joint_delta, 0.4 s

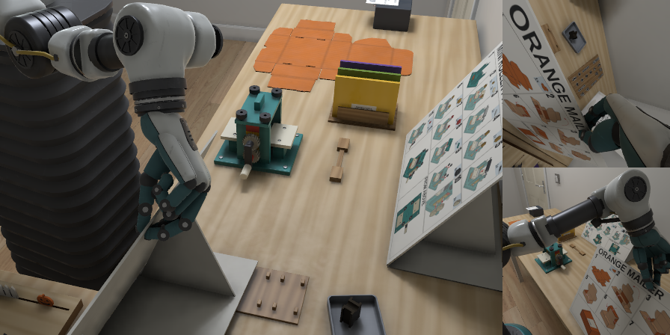R joints 60 12 49 -17 -86 -37, 617 -457 267, -29 -63 -72, 90 9 -43, 0, tips 15 41 123, 22 53 125, 7 53 124, -10 42 56, -22 41 51. Torso joints 428. Base. Camera 934 -834 720, -34 71 -61, 91 42 -1

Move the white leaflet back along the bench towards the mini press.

R546494436467470514501t506536478i498481491m497483489r500499500l500500500 B500500500
